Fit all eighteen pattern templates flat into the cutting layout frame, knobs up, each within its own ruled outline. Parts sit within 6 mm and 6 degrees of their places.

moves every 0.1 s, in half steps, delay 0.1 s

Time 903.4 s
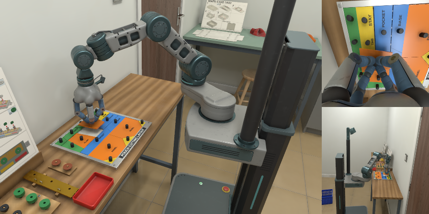C532 R431651455501600500536500407006t500487656i513500657m500512657r487500657e493565484

R497522494
hold
hold
hold
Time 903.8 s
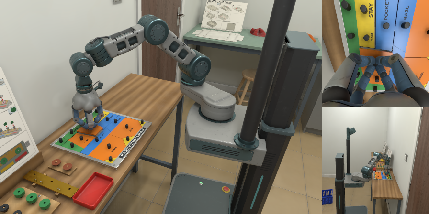C532 R431655454500600500538500407006t500487656i513500657m500512657r487500657e492566483

Rt500512494
hold
R502502500
R500506500500502500500
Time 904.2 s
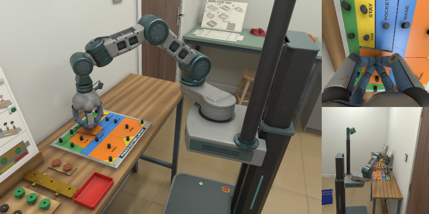C532 R431655454500600500538500407006t500487656i513500657m500512657r487500657e492566484

R500510500
R500512500
hold
R500504500
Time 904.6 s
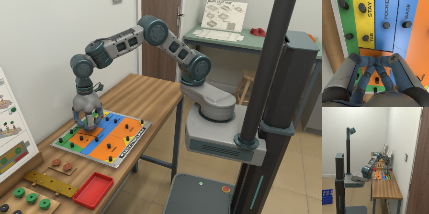C532 R431657454500600500537500407006t500487656i513500657m500512657r487500657e491566483

R500502500
hold
hold
Rt500506497i488500494m500489494r512500494
R500498502t500500499i501500500m500499500r501500500
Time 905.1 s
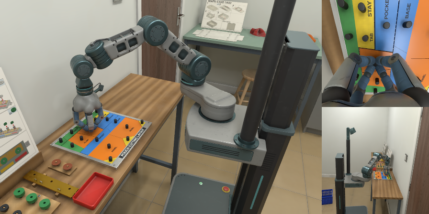C532 R431657454500600500537500407007t500487656i513500657m500512657r487500657e491567483

Rt500498500i502500500m500502500r498500500
R500496500t500496500i504500500m500504500r496500500
Rt500494500i506500499m500506499r493500499
R500496500t500494500i506500499m500506499r493500499
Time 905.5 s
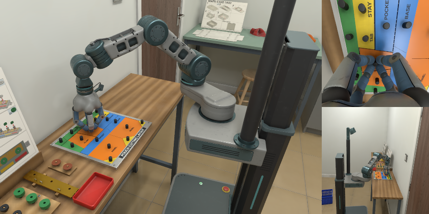C532 R431657454500600500537500407017t500481657i518500657m500517657r482500657e492566483

R500494500t500497501i504500500m500504500r496500500
R500492500
R500480500
R501464496
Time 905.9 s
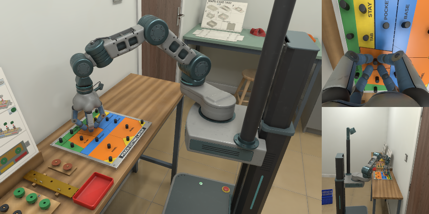C532 R431655454500600500537500407022t500480657i521500657m500520657r479500658e492565484

R505428479
R512396458
R521372429
R526370410
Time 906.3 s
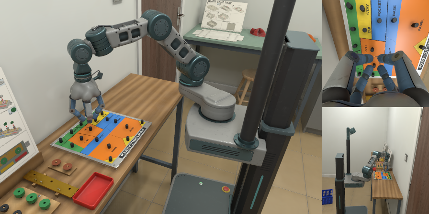C532 R434631443499600500537500407022t500480658i521500657m500520657r479500658e495559481

R527386403e501488449
R523410414e497492450
R517444443
R508472469
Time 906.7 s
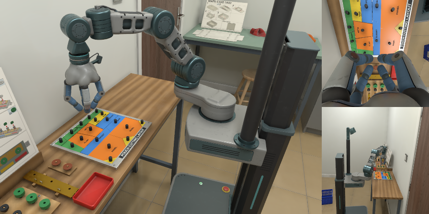C532 R438616429500600500537500407022t500480657i521500657m500520657r479500658e496556472

R503492490
R501498496
hold
R500500500
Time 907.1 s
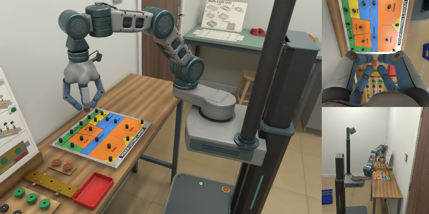C532 R438615427500600500537500407022t500480657i521500657m500520657r479500658e495556470

hold
hold
hold
hold
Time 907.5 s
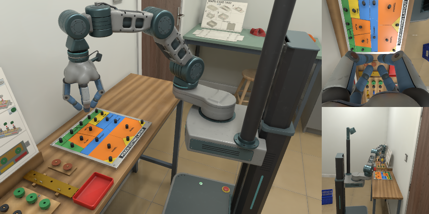C532 R438615427500600500537500407022t500480657i521500657m500520657r479500658e495556471

hold
hold
hold
